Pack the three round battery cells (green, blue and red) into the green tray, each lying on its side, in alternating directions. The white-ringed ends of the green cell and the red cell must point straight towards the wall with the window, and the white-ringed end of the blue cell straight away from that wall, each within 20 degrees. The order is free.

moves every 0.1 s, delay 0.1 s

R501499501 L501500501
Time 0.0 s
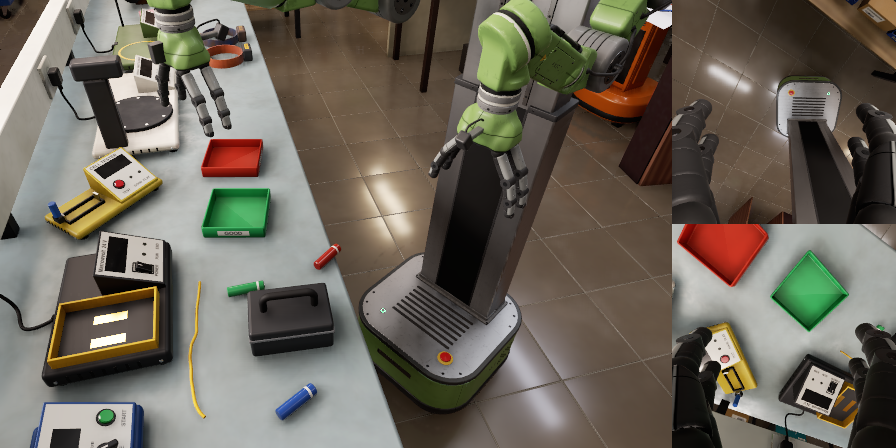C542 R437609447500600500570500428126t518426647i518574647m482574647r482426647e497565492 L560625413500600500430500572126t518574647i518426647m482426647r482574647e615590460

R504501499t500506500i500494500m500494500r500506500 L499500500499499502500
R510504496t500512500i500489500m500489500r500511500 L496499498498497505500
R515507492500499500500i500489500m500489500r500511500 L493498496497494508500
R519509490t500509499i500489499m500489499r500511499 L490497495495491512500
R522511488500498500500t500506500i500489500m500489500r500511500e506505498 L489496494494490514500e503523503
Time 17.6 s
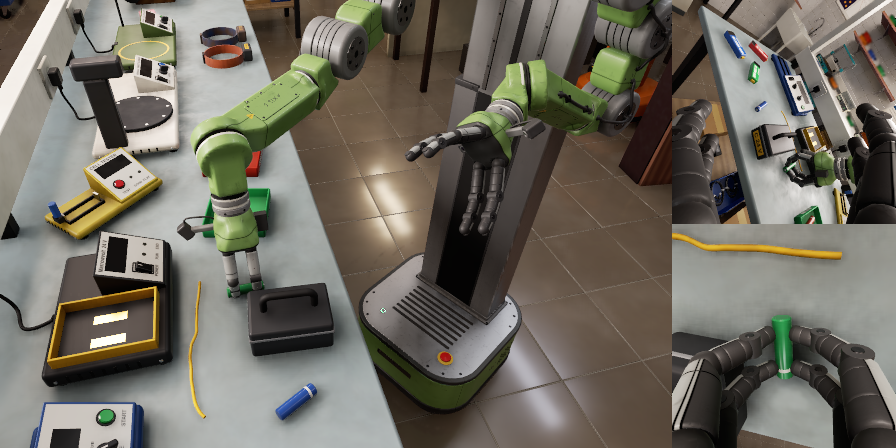C542 R462663390506597478475523594009t518486645i518512645m482513644r482487645e501588467 L542609388441527424439424520126t518574647i518426647m482426647r482574647e639621475

R500478504503509498500t500509496i500485492m500485493r500517492
R499485507504515498500t500509497i500487494m500486495r500514494
R499491509505518498500t500494504i500507505m500508506r500493505
R500495506503512498500t500497504i500505505m500505505r500496505
Rt500499503i500503504m500502504r500499503
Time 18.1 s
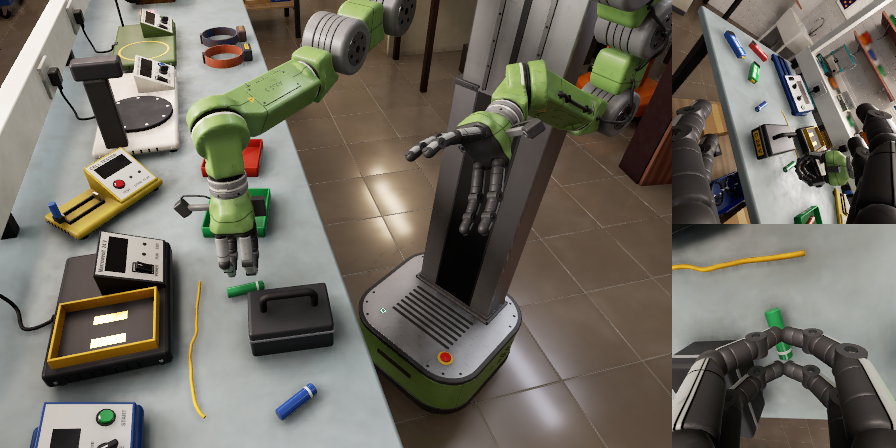C542 R461654393505598483498517598000t518491645i518506644m482507644r482492645e501586467 L542609388441527424439424520126t518574647i518426647m482426647r482574647e639621475

R500499502t500503501i500499502m500498501r500503501
Rt500505500i500496500m500495500r500505500
R501499501t500501500i500501500m500501500r500499500
R501500500500498500500t500492500i500508500m500508500r500492500
R501501500500495501500t500486500i500514500m500514500r500486500
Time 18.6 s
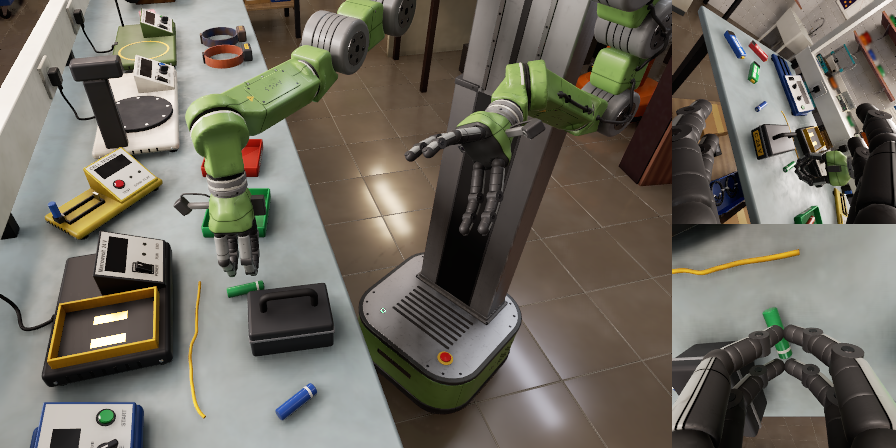C542 R461654393505598483499517599000t518492647i518508647m482508647r482492647e501586467 L542609388441528424439424520126t518574647i518426647m482426647r482574647e639621475

R501502500500492502500t500485500i500515500m500515500r500485500
R502502499501492502500
R502502499501492501500
R502502499501492501500
R502502499500492502500
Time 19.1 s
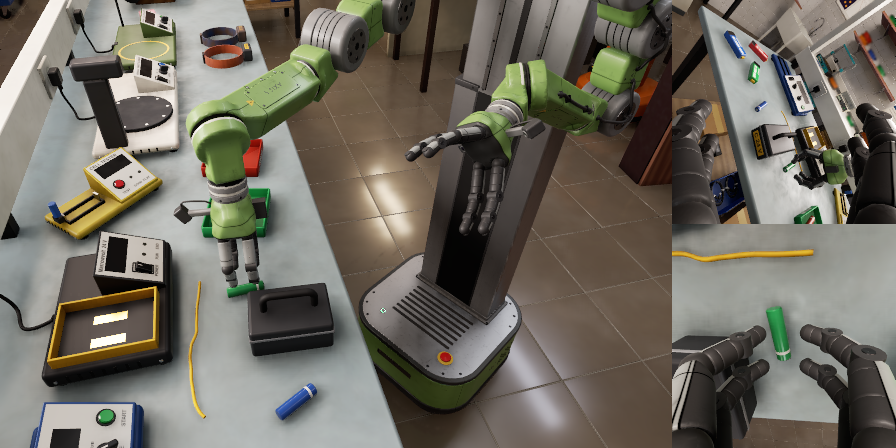C542 R462656392505599485485516598031t518476647i518523647m482523647r482477647e501584466 L542609388441527424439424520126t518574647i518426647m482426647r482574647e639621475

R502502500500492502500
R502502500500493502500e500501497
R501502499500493501500e499502496 Le498501499
R501507500501494501500
R500511501
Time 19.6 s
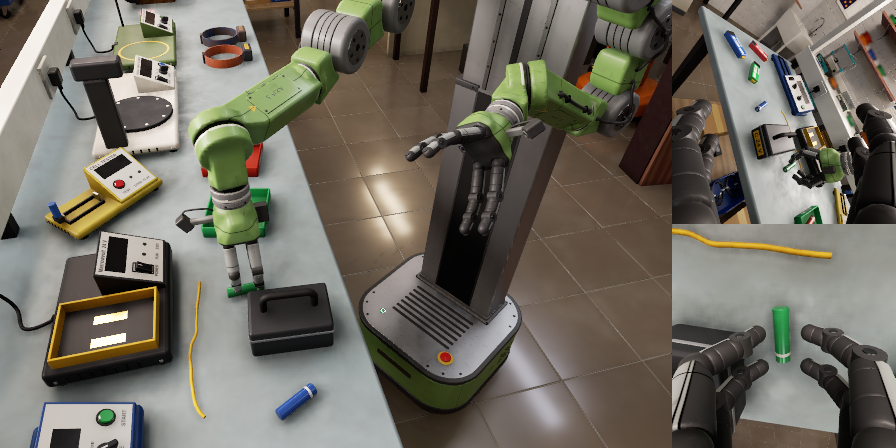C542 R462658391504599486471514595031t518476647i518524647m482524647r482476647e501584464 L542609388441527424439424520126t518574647i518426647m482426647r482574647e639621474

R501512501
R501510501
R501506501
hold
R500499502
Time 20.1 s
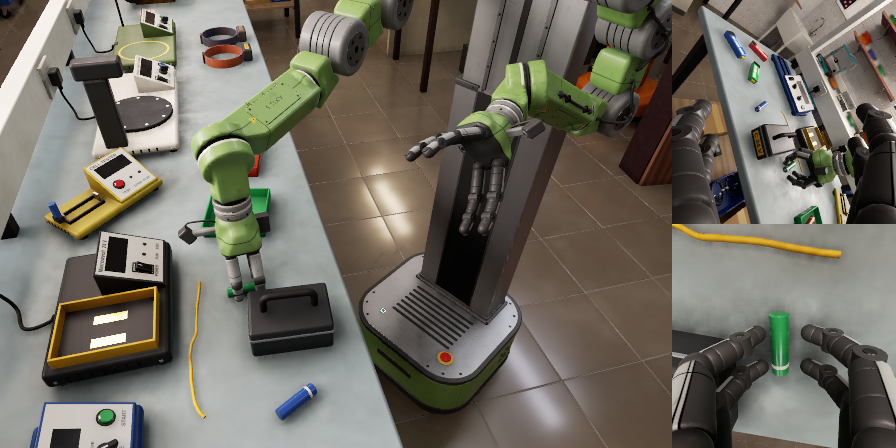C542 R462663391504599487470513594031t518476647i518523647m482524647r482476647e500584463 L542609388441527424439424520126t518574647i518426647m482426647r482574647e639621474

hold
Rt500502500i500499500m500499500r500502500
R500500502t500502499i500497499m500497499r500503499
R500501502t500507498i500490497m500490497r500510497
Rt500512496i500483494m500483494r500517494
R501500502t500517493i500476490m500476490r500524490
Rt500515494i500480491m500479491r500521491
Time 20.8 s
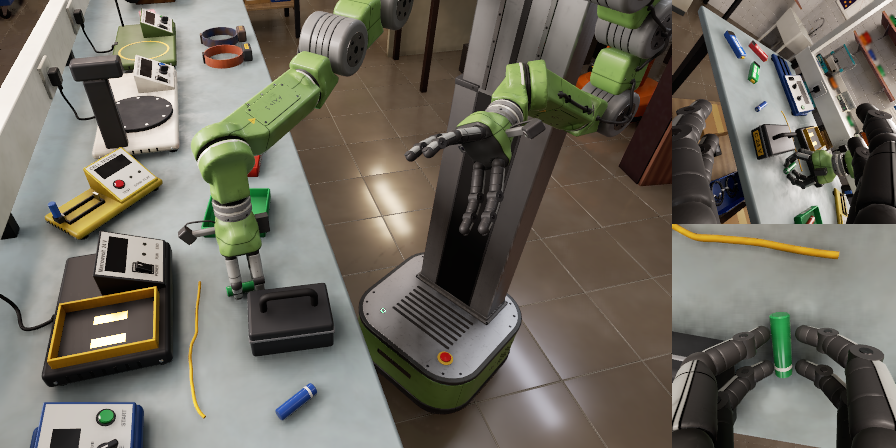C542 R462663391504599487470513594017t518483645i518515644m482516644r482484644e500584463 L542609388441527424439424520126t518574647i518426647m482426647r482574647e639621474

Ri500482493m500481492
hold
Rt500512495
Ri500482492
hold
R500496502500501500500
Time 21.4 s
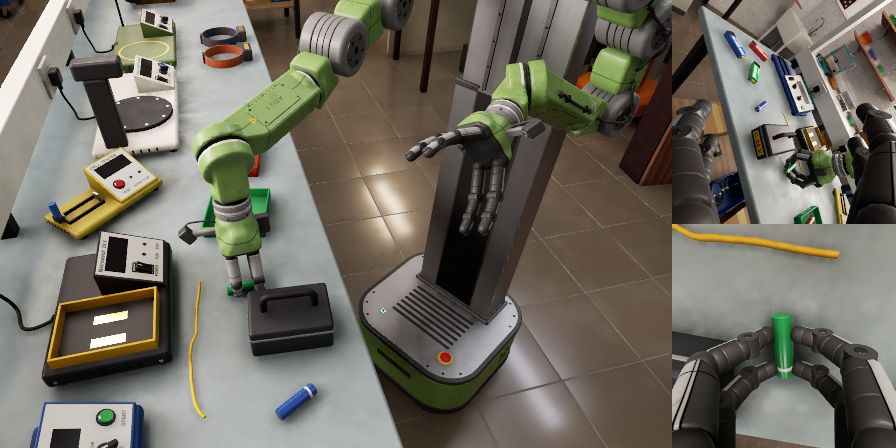C542 R462663391504599487470514594012t518485644i518513644m482514644r482486644e500585463 L542609388441527424439424520126t518574647i518426647m482426647r482574647e639621474

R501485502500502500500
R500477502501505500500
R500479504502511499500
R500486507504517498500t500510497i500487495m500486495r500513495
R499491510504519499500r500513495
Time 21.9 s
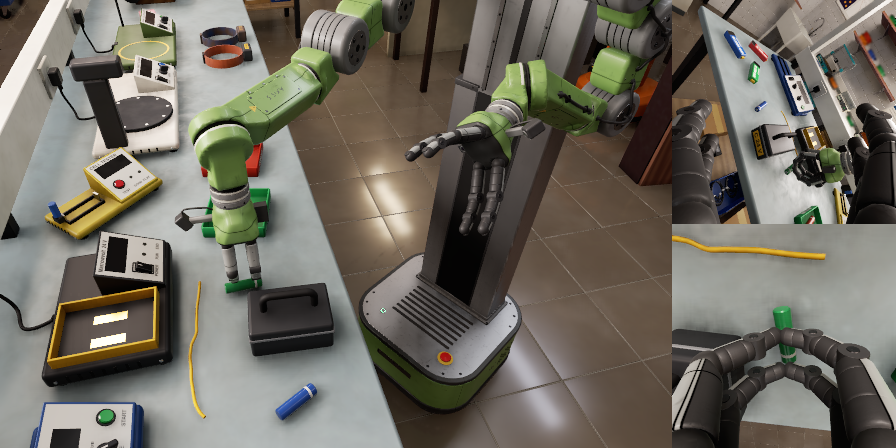C542 R462656392503599488478512597000t518492642i518503640m482506641r482495641e501584464 L542609388441527424439424520126t518574647i518426647m482426647r482574647e639621474

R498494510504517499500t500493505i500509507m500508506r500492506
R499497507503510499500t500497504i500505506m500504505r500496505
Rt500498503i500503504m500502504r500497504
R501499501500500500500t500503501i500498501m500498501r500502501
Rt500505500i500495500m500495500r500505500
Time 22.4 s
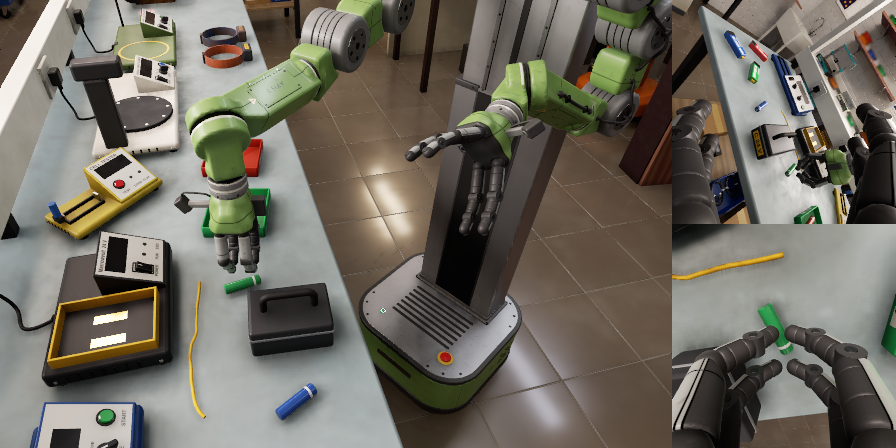C542 R461654395503600493502507600004t518489646i518509647m482510647r482490646e501583464 L542609388441527424439424520126t518574647i518426647m482426647r482574647e639621474

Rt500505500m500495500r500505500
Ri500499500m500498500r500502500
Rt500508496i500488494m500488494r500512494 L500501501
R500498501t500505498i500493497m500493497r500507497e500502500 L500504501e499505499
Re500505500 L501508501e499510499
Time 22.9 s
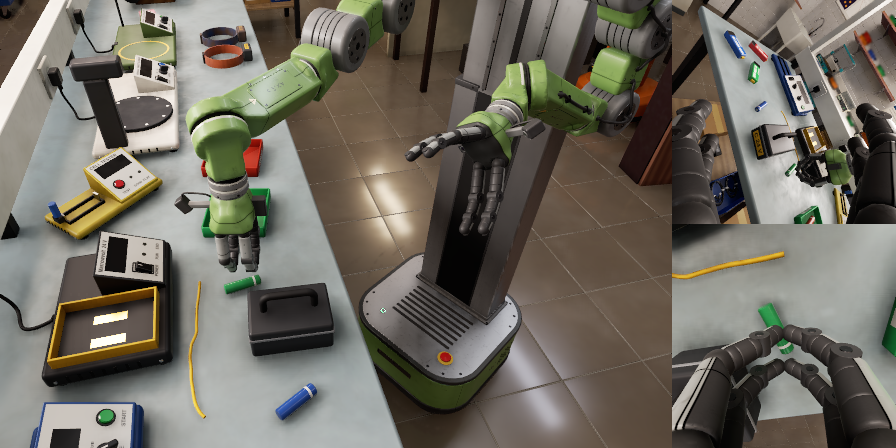C542 R461654395503600493501507600000t518493647i518506647m482506647r482494647e501583464 L542609388441528424439424520126t518574647i518426647m482426647r482574647e639621474

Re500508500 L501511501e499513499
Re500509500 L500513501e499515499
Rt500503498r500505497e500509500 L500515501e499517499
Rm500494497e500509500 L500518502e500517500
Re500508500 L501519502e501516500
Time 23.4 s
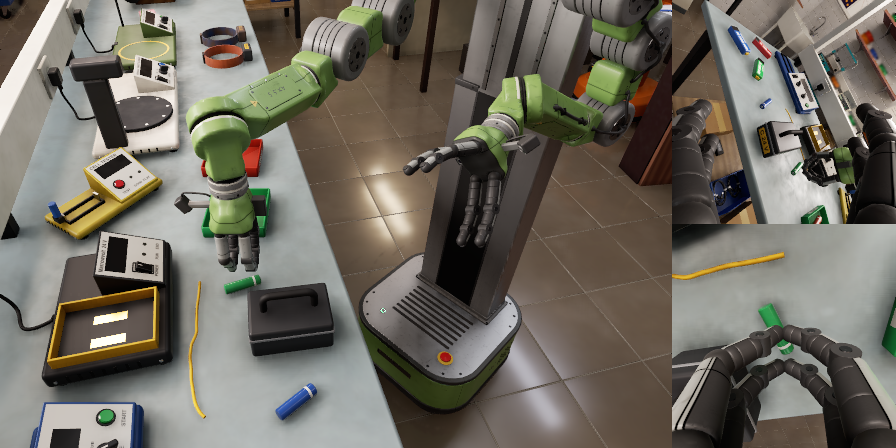C542 R461654395503600492501507600000t518493647i518506647m482506647r482494647e501588465 L542616388441527424439424520126t518574647i518426647m482426647r482574647e639628474

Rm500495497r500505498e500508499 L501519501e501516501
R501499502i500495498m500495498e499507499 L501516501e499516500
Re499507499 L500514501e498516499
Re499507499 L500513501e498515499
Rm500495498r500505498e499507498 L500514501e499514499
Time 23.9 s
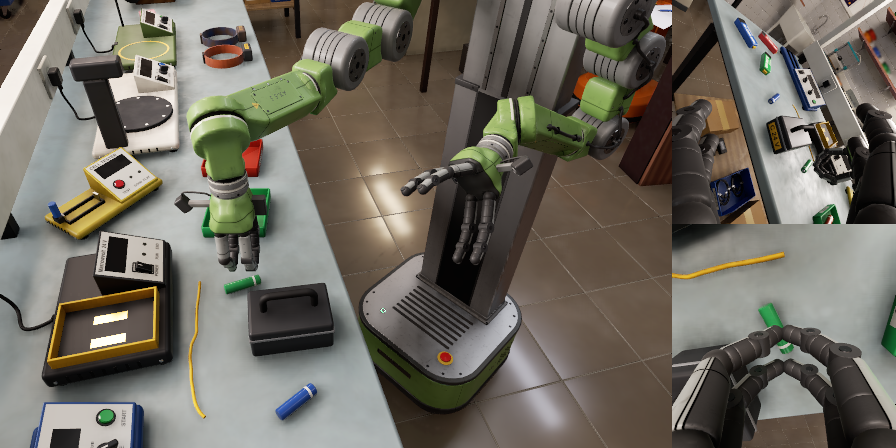C542 R461653395503600493501507600000t518493646i518505647m482506646r482493646e501593465 L542625388441527424439424520126t518574647i518426647m482426647r482574647e640636475

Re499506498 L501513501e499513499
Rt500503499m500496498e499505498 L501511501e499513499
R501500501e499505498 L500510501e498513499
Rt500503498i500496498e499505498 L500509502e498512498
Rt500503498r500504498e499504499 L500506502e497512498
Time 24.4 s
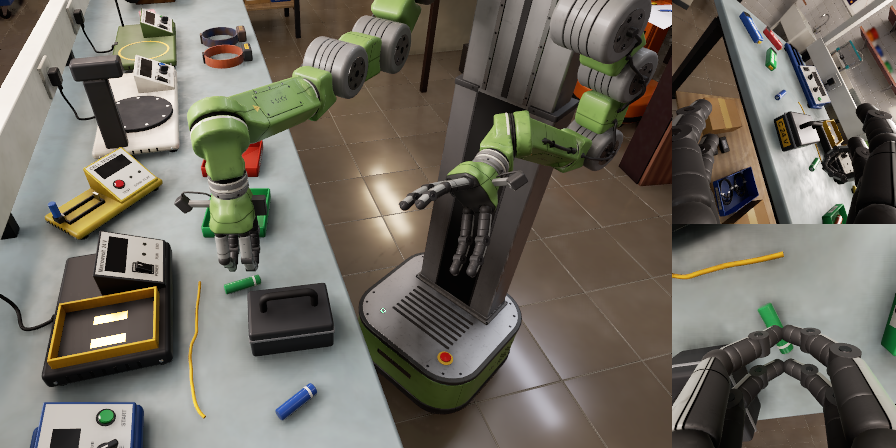C542 R461654395503600493501507600000t518492647i518505647m482506646r482493646e501596465 L542632388441527424439424520126t518574647i518426647m482426647r482574647e640643475

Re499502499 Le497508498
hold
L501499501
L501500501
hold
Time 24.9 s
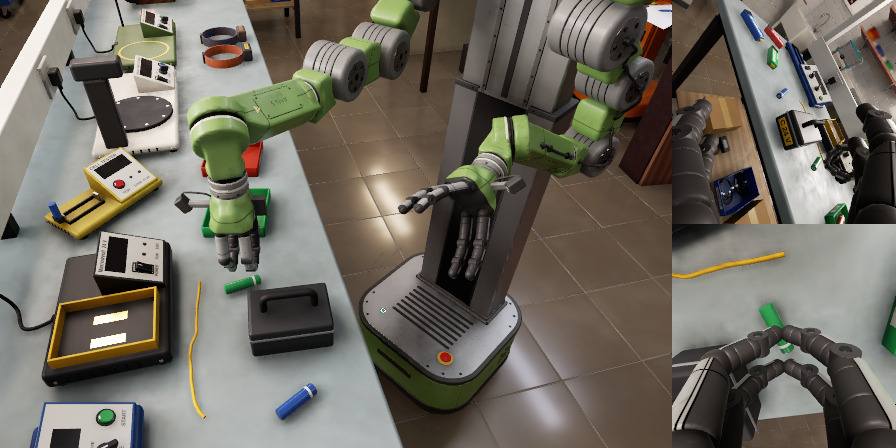C542 R461653395503600493501507600000t518492646i518505646m482506646r482493646e501597464 L542634388441527424439424520126t518574647i518426647m482426647r482574647e639646474

Rt500502499
R500501501501496501500t500497499i500502499m500502499r500498499
R500503500501491501500t500488500i500513500m500513500r500488500
R500504499502489501500t500483501i500520501m500519501r500481501e498501494 Le499499500
R499503498502488501500t500485501i500519501r500483501
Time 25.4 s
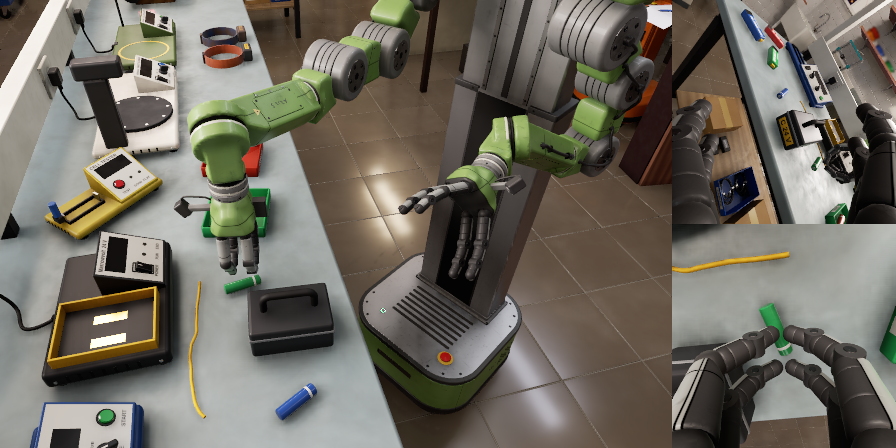C542 R461655395503600494493506600008t518486646i518510646m482511646r482488646e501597464 L542634388441527424439424520126t518574647i518426647m482426647r482574647e639646474

R500503499501488501500t500492500i500512500m500511500
R500503499501489501500i500505500m500504500r500496500
R500503500502489502500i500501500r500499500
R500503499502489502500t500501500r500501500
R500503499501489501500i500499500e499502495 Le499499500
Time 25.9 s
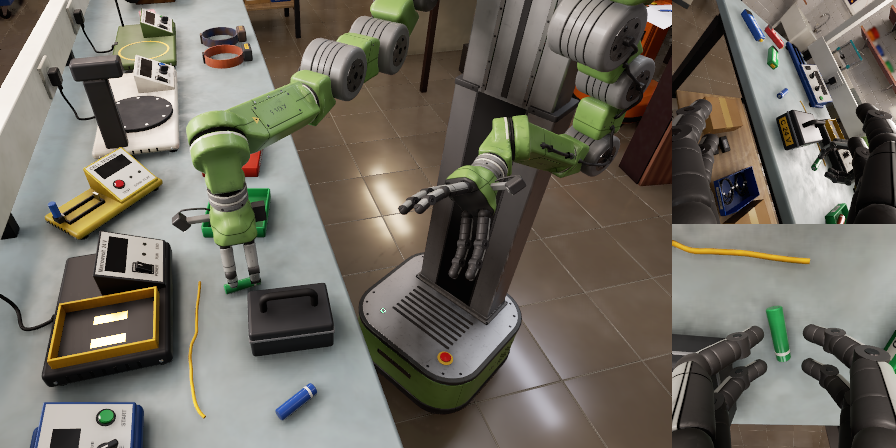C542 R460657394501600498472502596035t518475646i518525647m482525647r482475647e500595461 L542634388441528424439424520126t518574647i518426647m482426647r482574647e639646474

R500504499501489501500m500499500
R500510500501493501500i500499500r500501500
R500514501
R500514502
R500510501
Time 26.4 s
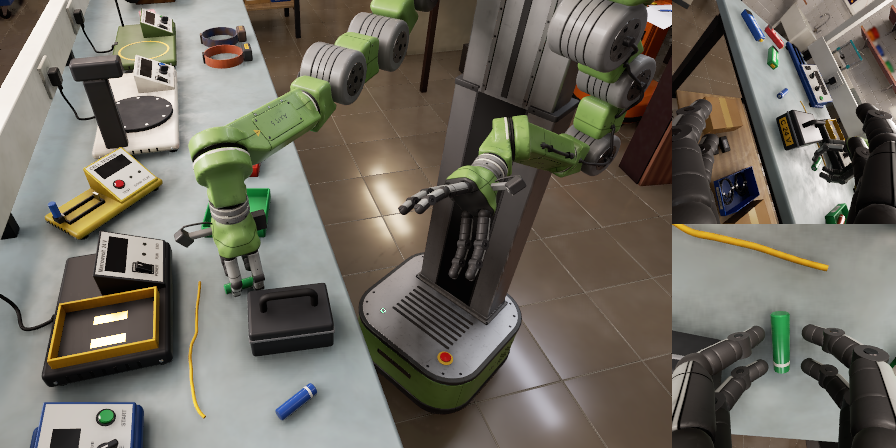C542 R460662393500600501460500592033t518476646i518524647m482524647r482476647e500596459 L542634388441528424439424520126t518574647i518426647m482426647r482574647e639645475

R501505501
hold
hold
Rt500504500i500495500m500495500r500505500
hold
Rt500504500i500495500m500495500r500505500
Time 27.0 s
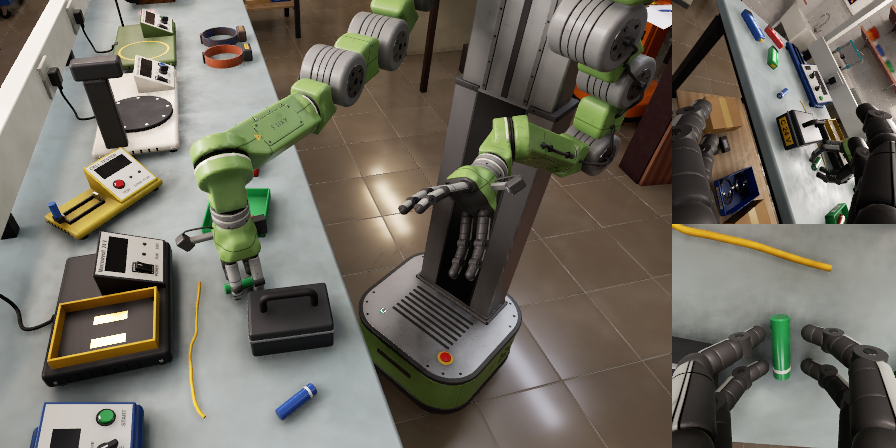C542 R460664393500600500460500592029t518477646i518523647m482523647r482478647e500597459 L542634388441527424439424520126t518574647i518426647m482426647r482574647e639645475

Rt500504500i500495500m500495500r500505500
Rt500504500i500495500m500495500r500505500
Rt500504500i500495500m500495500r500505500
Rt500504500i500495500m500495500r500505500
Rt500504500i500495500m500495500r500505500
